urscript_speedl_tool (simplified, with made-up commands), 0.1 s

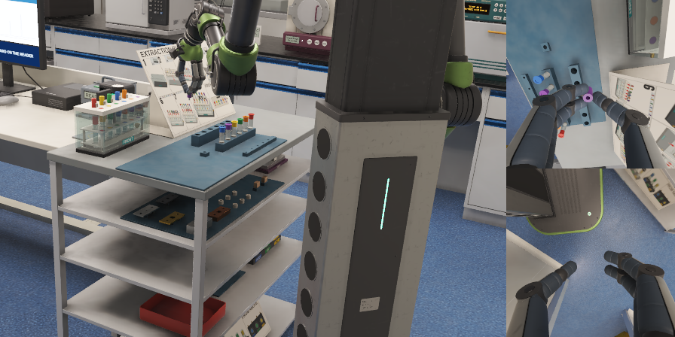R 410 722 1535, 0 100 0, -32 0 95, 39, tips 0 -29 145, 12 28 147, -12 28 147. L -172 398 1836, 1 100 0, -76 1 65, 5, tips 0 10 145, 12 -11 146, -12 -11 146. Base. Camera 1435, 2 33 94, 100 -7 0

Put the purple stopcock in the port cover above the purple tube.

right: speedl(in_tool([0.003, 0.001, -0.001, 0.00, 0.00, 0.00]), a=5)
right: rq_move(175)
right: set_thumb([0.000, 0.000, 0.000])
right: set_index([0.000, 0.000, 0.000])
right: set_middle([0.000, 0.000, 0.000])
left: speedl(in_tool([0.137, 0.183, -0.026, -0.01, -0.04, -0.04]), a=5)
left: rq_move(252)
left: set_thumb([0.000, 0.000, 0.000])
left: set_index([0.000, 0.000, 0.000])
left: set_middle([0.000, 0.000, 0.000])
set_base([0.000, 0.000, 0.00])
